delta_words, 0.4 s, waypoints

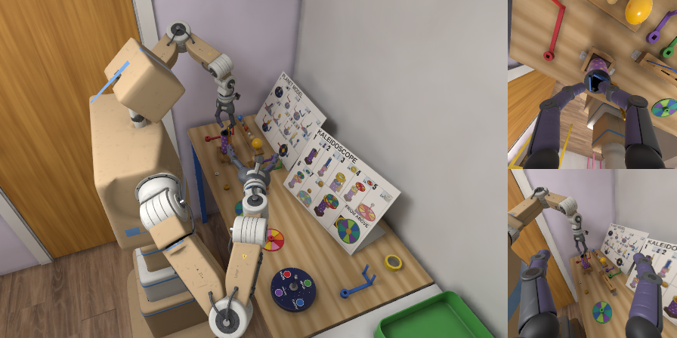R 12 695 778, -3 7 100, 98 20 1, 126, tips 0 -74 146, 0 74 147. L -108 926 1209, -5 100 4, 79 6 -61, 19, tips 0 17 146, 0 -18 146. Base. Camera 1098, 1 70 71, 100 -2 0

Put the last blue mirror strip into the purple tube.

R right 1 L right 71 up 1 near 13 ccw 23 tipright 1 open 2t500502500i500500500 B500500500
